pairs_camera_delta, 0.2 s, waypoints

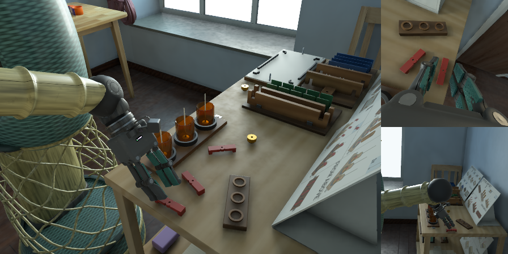R -62 128 663, 53 83 16, -57 49 -66, 38. Camera 1343, -4 -82 -57

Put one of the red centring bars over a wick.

position x=+5 y=+16 z=+7 rotation rx=-0.1 ry=+0.1 rz=-0.1 grip=-2
